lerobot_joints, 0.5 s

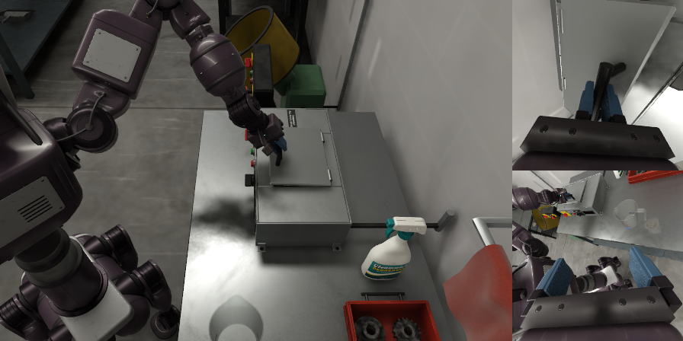R joints 73 49 -14 113 -69 85 22, 494 -85 484, 0 81 -59, 86 -29 -41, 94. L joints 57 134 -91 127 -131 33 -1, 340 651 189, 43 43 -79, -56 -56 -61, 15. Torso joints 250. Camera 790 53 962, -43 48 -77, 72 69 3
{"right_j1.pos": 72.9, "right_j2.pos": 48.5, "right_j3.pos": -14.5, "right_j4.pos": 112.8, "right_j5.pos": -69.1, "right_j6.pos": 85.1, "right_j7.pos": 22.1, "right_grip.pos": 100, "left_j1.pos": 57.3, "left_j2.pos": 133.9, "left_j3.pos": -90.9, "left_j4.pos": 127.5, "left_j5.pos": -131.0, "left_j6.pos": 32.7, "left_j7.pos": -1.0, "left_grip.pos": 16, "t1.pos": 250.4}

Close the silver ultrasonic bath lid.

{"right_j1.pos": 72.9, "right_j2.pos": 48.5, "right_j3.pos": -14.5, "right_j4.pos": 112.9, "right_j5.pos": -69.1, "right_j6.pos": 85.1, "right_j7.pos": 22.1, "right_grip.pos": 100, "left_j1.pos": 59.5, "left_j2.pos": 133.8, "left_j3.pos": -93.9, "left_j4.pos": 128.4, "left_j5.pos": -137.7, "left_j6.pos": 33.2, "left_j7.pos": 4.4, "left_grip.pos": 13, "t1.pos": 250.5}
